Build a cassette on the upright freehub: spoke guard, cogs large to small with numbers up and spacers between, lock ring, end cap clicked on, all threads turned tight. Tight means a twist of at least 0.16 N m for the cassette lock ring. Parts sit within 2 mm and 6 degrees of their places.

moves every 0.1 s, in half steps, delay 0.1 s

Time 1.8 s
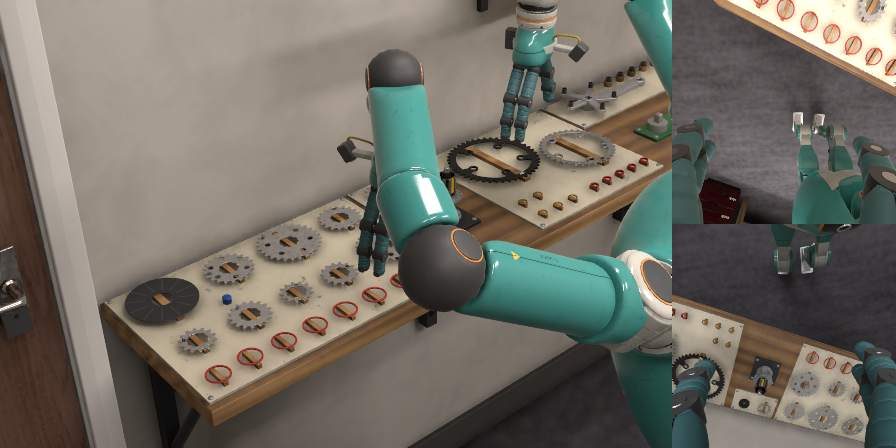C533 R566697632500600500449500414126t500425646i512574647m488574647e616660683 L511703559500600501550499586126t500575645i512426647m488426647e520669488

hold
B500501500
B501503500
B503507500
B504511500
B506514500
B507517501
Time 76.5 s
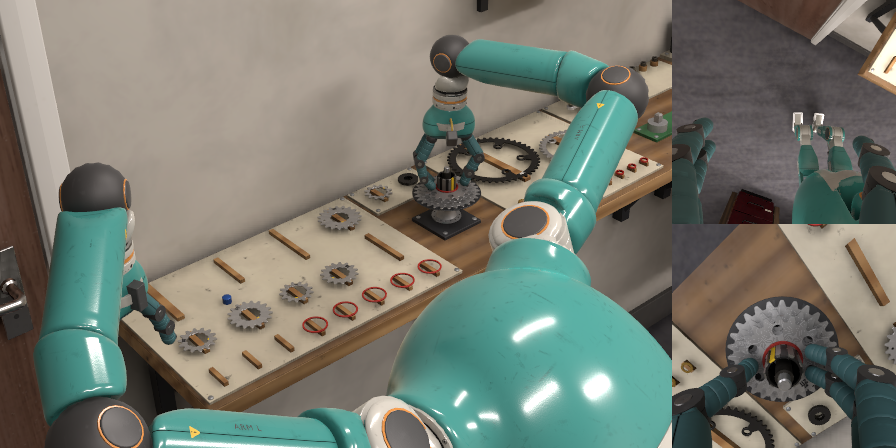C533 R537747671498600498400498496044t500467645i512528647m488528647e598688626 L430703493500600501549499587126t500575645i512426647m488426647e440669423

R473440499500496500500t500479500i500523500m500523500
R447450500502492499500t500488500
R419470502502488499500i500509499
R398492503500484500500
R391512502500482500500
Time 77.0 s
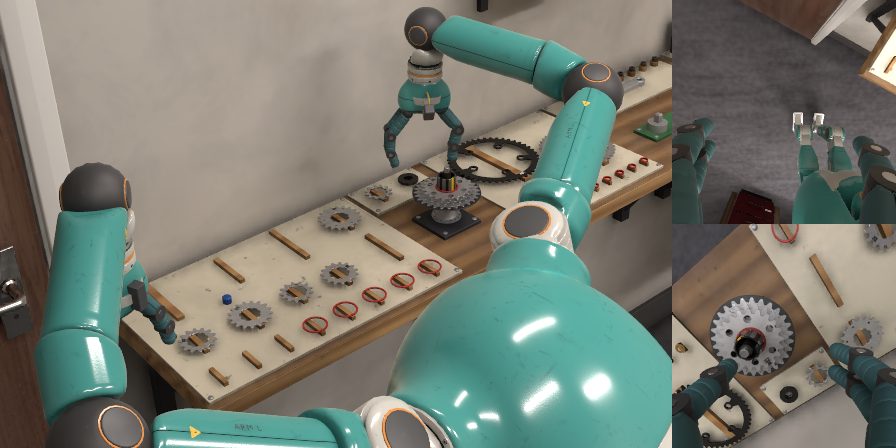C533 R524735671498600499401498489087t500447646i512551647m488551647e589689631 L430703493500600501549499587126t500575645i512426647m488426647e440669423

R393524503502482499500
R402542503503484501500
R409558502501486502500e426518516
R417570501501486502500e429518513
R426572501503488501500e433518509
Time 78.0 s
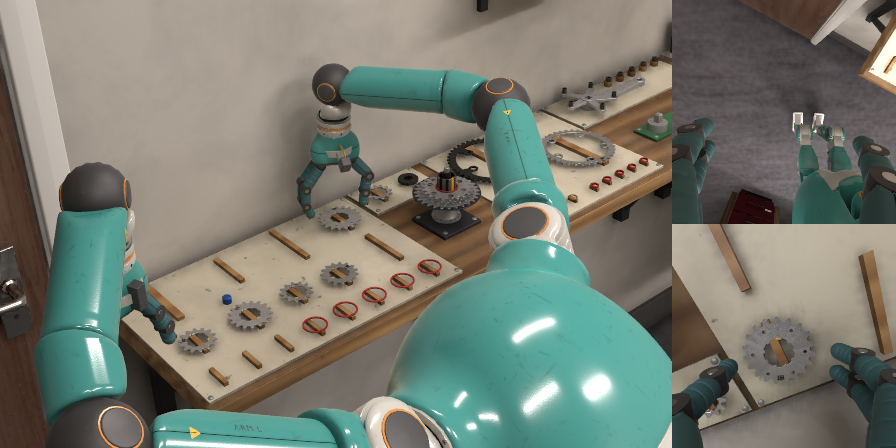C533 R487759672498600500405498469088t500447646i512552647m488552647e556698640 L430703493500600501549499587126t500575645i512426647m488426647e440669423

R500500500
R500502500
R504518500
R507534501502498499500
R504532500
R500524500500500500500
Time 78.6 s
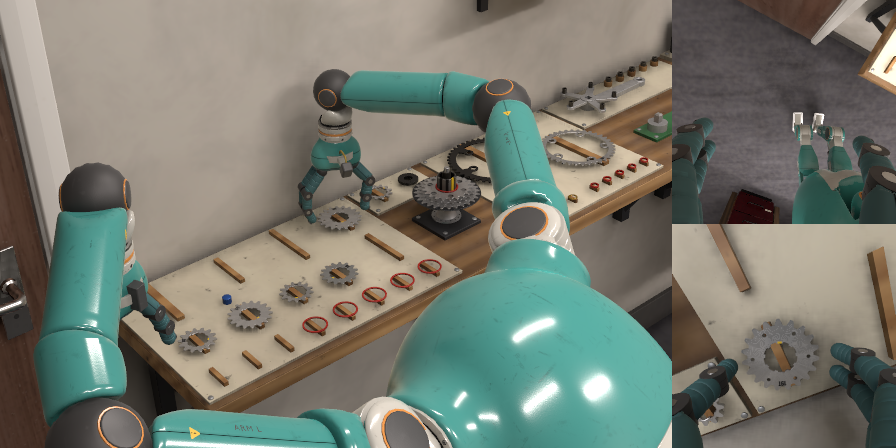C533 R488762672498600500405498468088t500447646i512552647m488552647e556699640 L430703493500600501549499587126t500575645i512426647m488426647e440669423

R497512499
hold
hold
R500504500t500507500i500496500m500497500
Ri500495500m500496500
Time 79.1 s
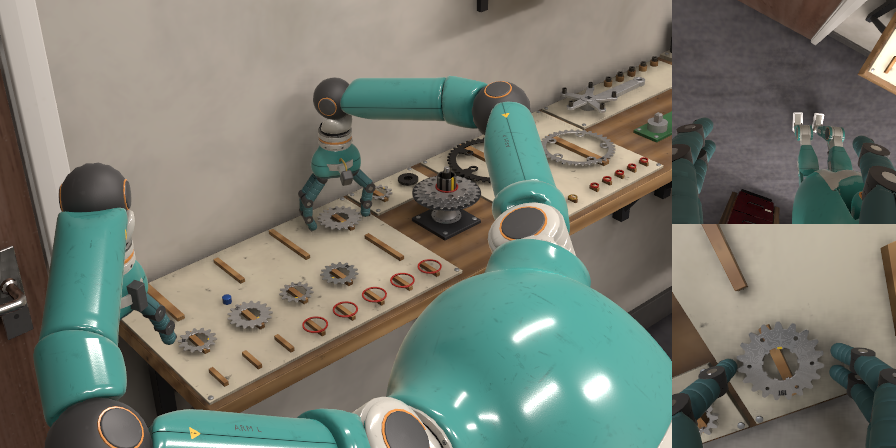C533 R488765672499600500405499468088t500446645i512551647m488552647e556700641 L430703493500600501549499587126t500575645i512426647m488426647e440669423

Ri500495500
Ri500495500m500496500
Ri500495500m500496499
Ri500495500m500496500
Rt500504500i500495500m500495500
Rt500505500i500495500m500495500
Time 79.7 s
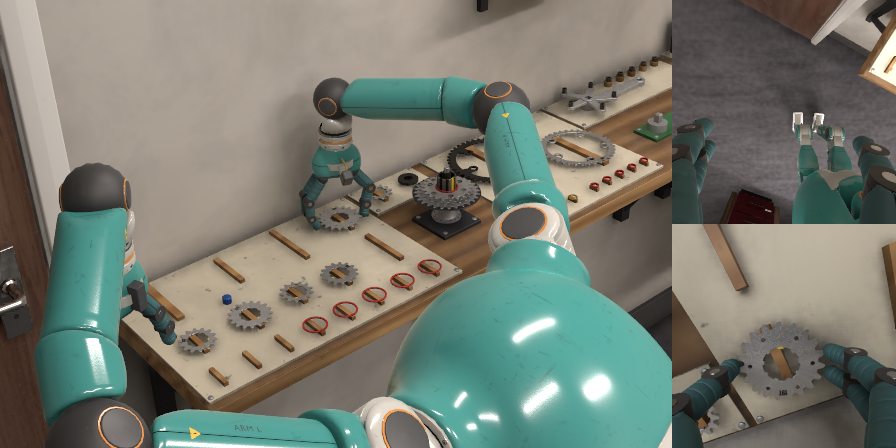C533 R488765672499600500405499468078t500450645i512544646m488545646e556700641 L430703493500600501549499587126t500575645i512426647m488426647e440669423

Rt500506500i500499500m500495500
Rt500501500m500495500
Rt500504501i500498500m500499500
Rt500507501i500495500m500496500
Rt500511501i500493500m500495500
R500502500t500510500
R500500500t500510500i500493500m500494500
R499498498
R499496498
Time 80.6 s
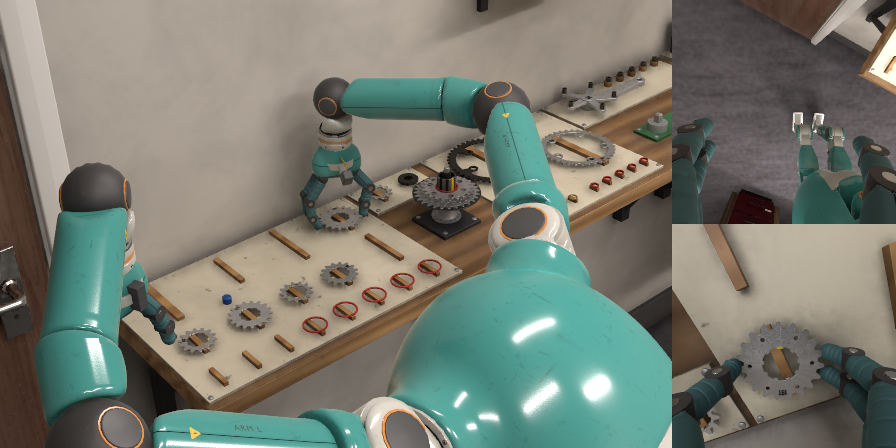C533 R488765672499600500405499468074t500452646i512542647m488542647e556700641 L430703493500600501549499587126t500575645i512426647m488426647e440669423

R500496500
hold
hold
hold
R500492500
R500484500
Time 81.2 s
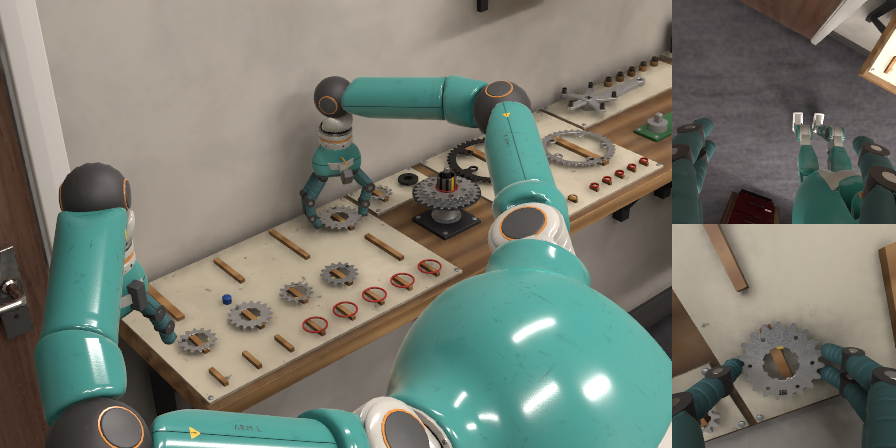C533 R488765672498600500405498468074t500452646i512542647m488542647e556699640 L430703493500600501549499587126t500575645i512426647m488426647e440669423

R503472501
R509460500500498500500
R526446499500494500500
R546434499500490500500
R561426498500488500500
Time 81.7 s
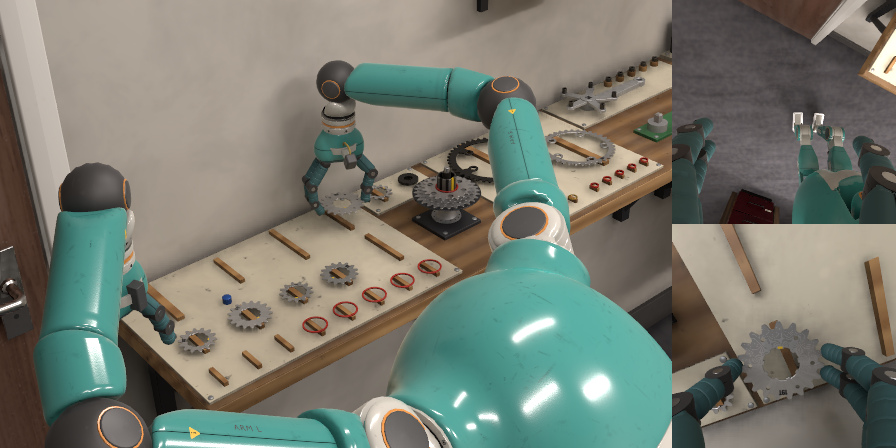C533 R491756672498600500406498466074t500452646i512542647m488542647e559697640 L429703493500600501549499587126t500575645i512426647m488426647e440669423

R572424498499486498500
R584432497499482498500
R593448497499480498500
R602468497499480498500
R607486497499480498500
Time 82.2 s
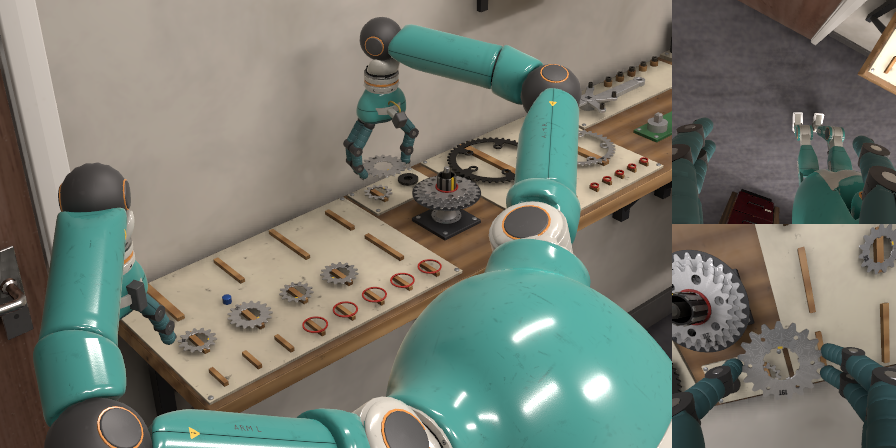C533 R511737671499600500412499453074t500452646i512542647m488542647e577691636 L429703493500600501549499587126t500575645i512426647m488426647e440669423

R605500498499480498500
R593512497499480498500
R558528497497488499500e545502477
R522536501498496501500
R503524501500498500500
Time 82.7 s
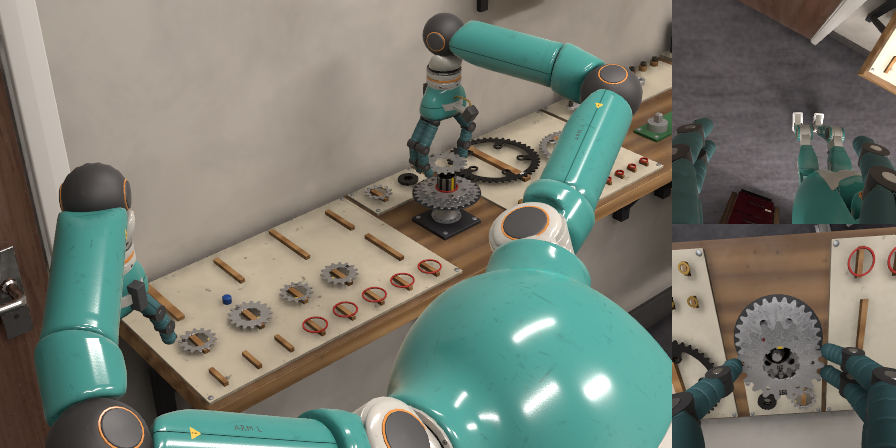C533 R536739670499600499421499439074t500452646i512542647m488542647e596688627 L430703493500600501549499587126t500575645i512426647m488426647e440669423

R500510500
hold
hold
R501504502
R501510502
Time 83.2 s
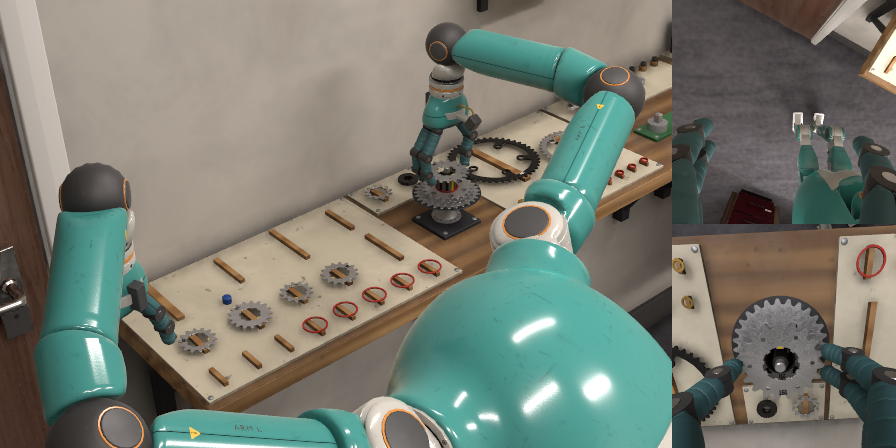C533 R536742670499600499422499438074t500452646i512542647m488542647e597689627 L430703493500600501549499587126t500575645i512426647m488426647e440669423

R500514500
R500516500
R500522500
R500526500t500507500i500494500m500495500
R500518500t500502500i500501500m500498500
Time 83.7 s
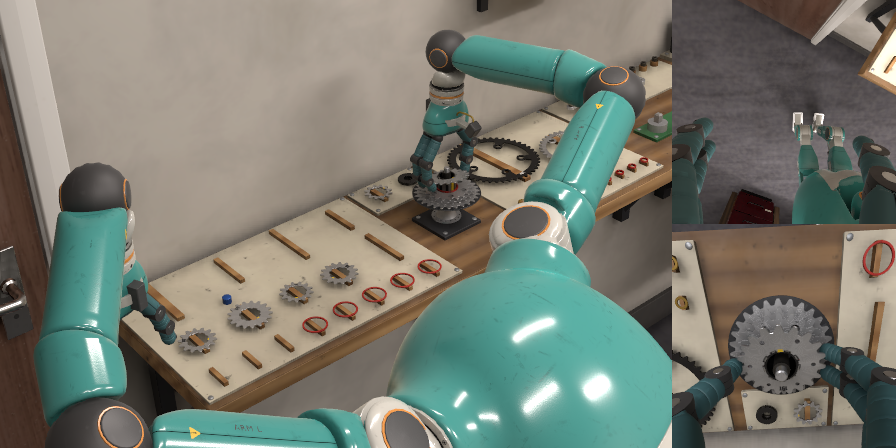C533 R537746670500600499422499438072t500453646i512540647m488542647e597689627 L430703493500600501549499587126t500575645i512426647m488426647e440669423

Rt500496500i500506500m500505500
Rt500494500i500508500m500507500
Rt500494500i500508500m500507500
Rt500494500i500507500m500506500
Rt500497500i500506500m500506500
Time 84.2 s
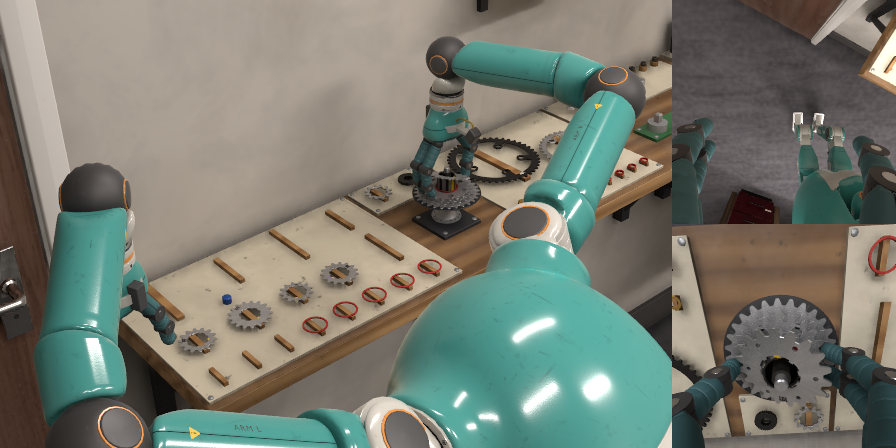C533 R537748670499600499422499438077t500450646i512544647m488544647e597689627 L429703493500600501549499587126t500575645i512426647m488426647e440669423

Rt500500499
Rt500501500i500503500
Rt500501500
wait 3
R500478500
R499458498
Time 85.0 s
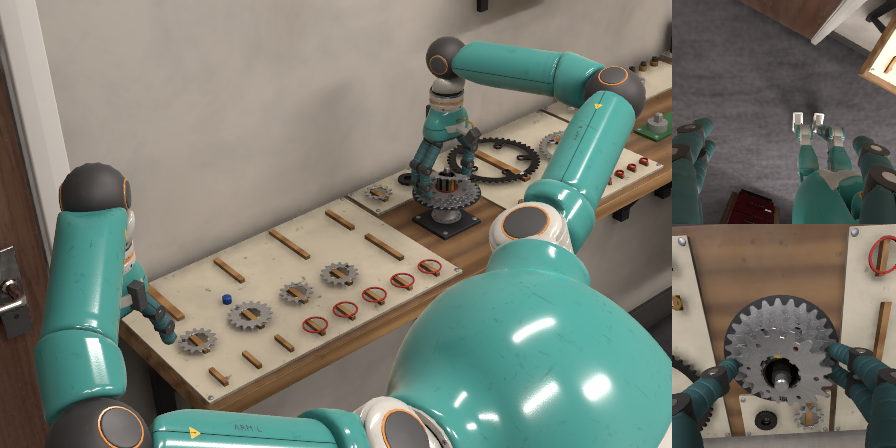C533 R537748670499600499422499438085t500448646i512550647m488549647e597689627 L430703493500600501549499587126t500575645i512426647m488426647e440669423

R499448498
R504450500
R522468501
R538488500502500499500
R535504499
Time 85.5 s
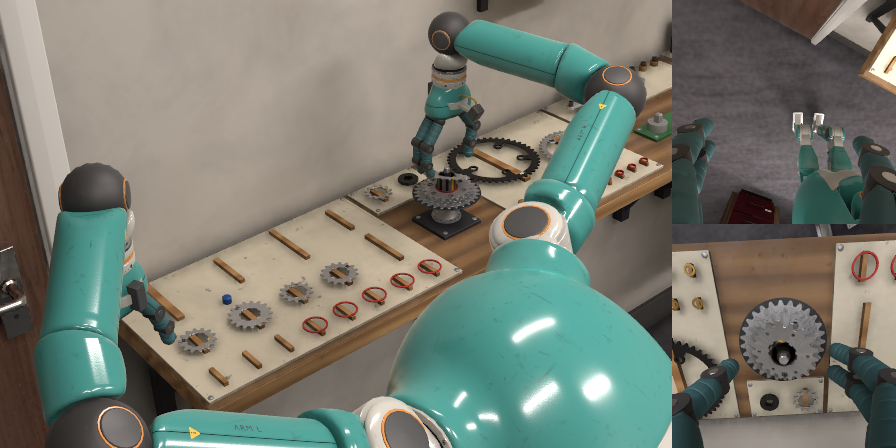C533 R539737670499600499421499438085t500448646i512550647m488549647e598688626 L429703493500600501549499587126t500575645i512426647m488426647e440669423

R524516500
R512518501
R503514501
R500512500
R500510500
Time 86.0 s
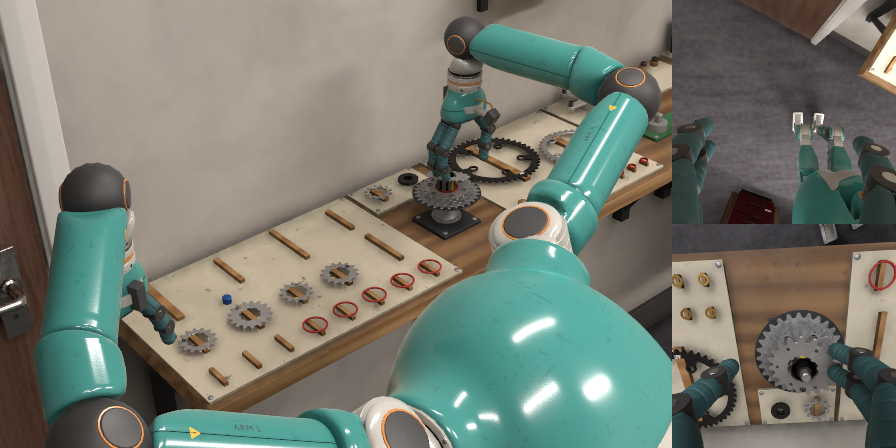C533 R544740670500600500422500438085t500448646i512550647m488549647e602688623 L430703493500600501549499587126t500575645i512426647m488426647e440669423

R500510500
R499510498
R498508496
R498500496
R502484499
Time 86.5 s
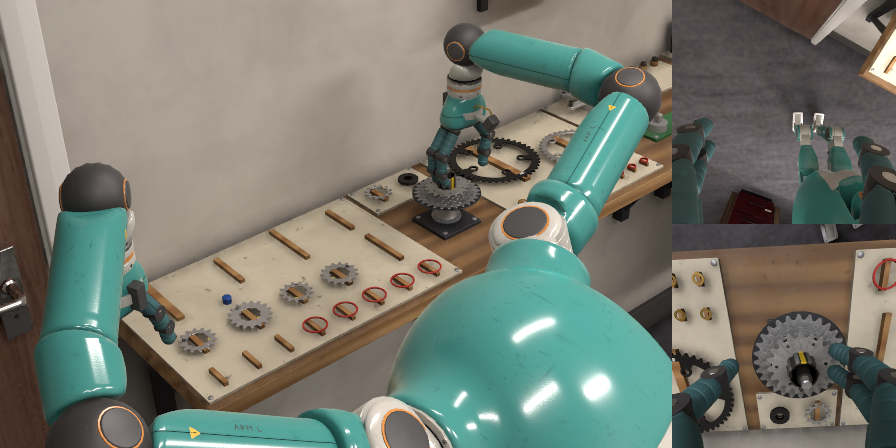C533 R544742670500600500422500438085t500448646i512550647m488550647e602688623 L430703493500600501549499587126t500575645i512426647m488426647e440669423

R499470503
R486472504
R474480501
R467490500
R466498502
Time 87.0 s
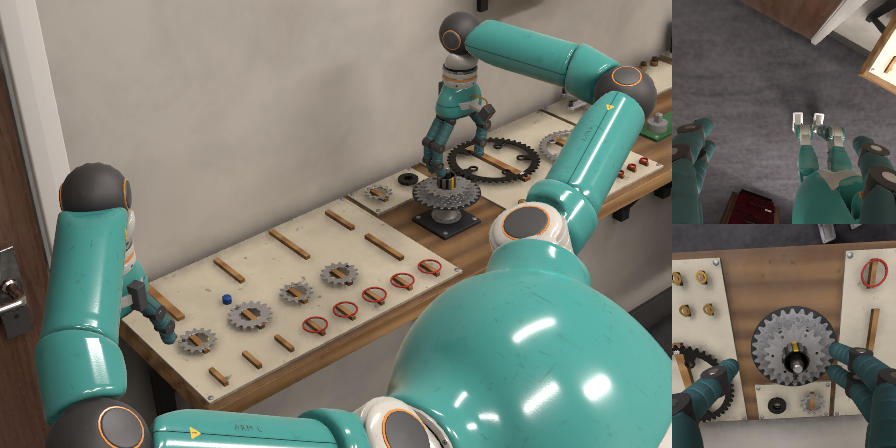C533 R541737670500600500422500438085t500448646i512550647m488550647e600688625 L430703493500600501549499587126t500575645i512426647m488426647e440669423

R478500501498500501500
hold
R500500500
hold
hold
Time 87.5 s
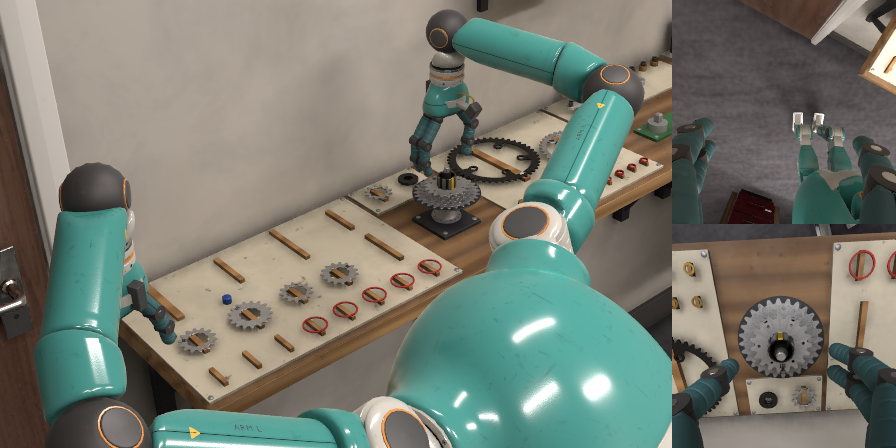C533 R537736670499600499422499438085t500448646i512550647m488550647e596688627 L430703493500600501549499587126t500575645i512426647m488426647e440669423

hold
hold
R502500499
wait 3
R487496482500506500500t500509500i500492500m500492500
R470490459500510500500t500513500i500489500m500488500
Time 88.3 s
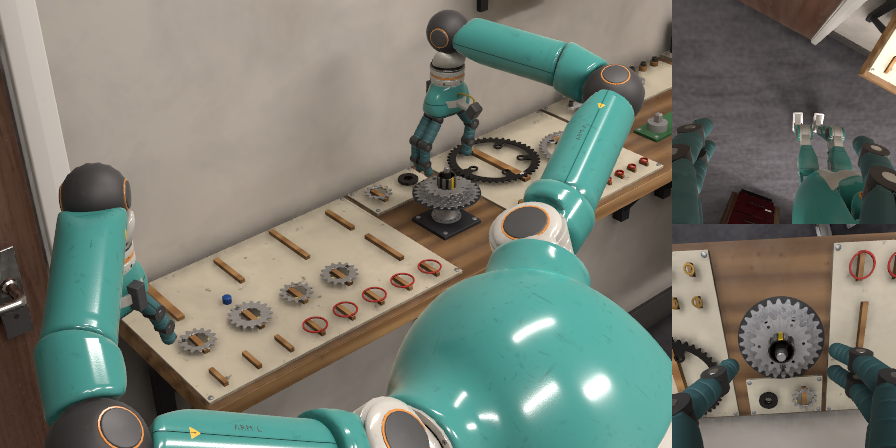C533 R537736670499600499422499438085t500448646i512550647m488550647e596688627 L430703493500600501549499587126t500575645i512426647m488426647e440669423

R454492438500514500500i500489500
R443498423500518500500t500507500i500488500m500488500
R438506418500518500500t500504500i500494500m500495500
R437512416500518500500t500504500i500495500m500495500
R440516417498520501500t500504500i500496500m500496500
